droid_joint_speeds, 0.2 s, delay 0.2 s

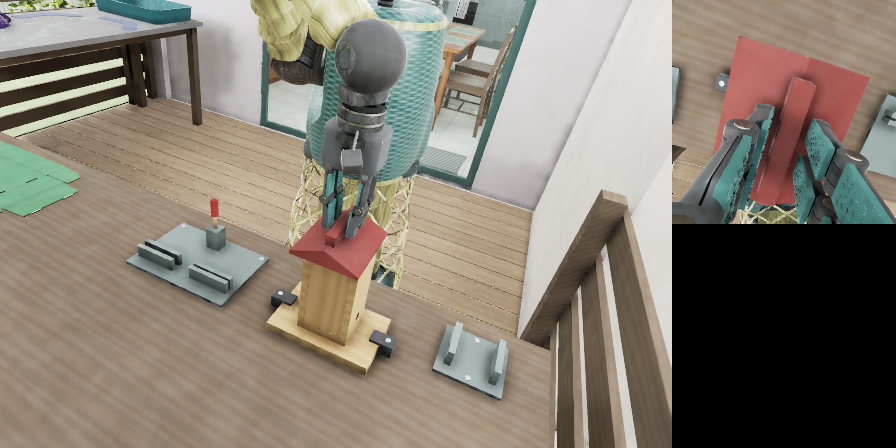R joints 137 9 43 90 -38 -65 62, 759 43 1065, -1 0 -100, -24 -97 0, 28. Torso joints 562. Camera 1294 88 1413, -82 -9 -56, -19 97 12

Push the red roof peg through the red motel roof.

[0.01, 0.24, 0.08, 0.08, 0.01, -0.33, -0.38, 0.75, -0.001]
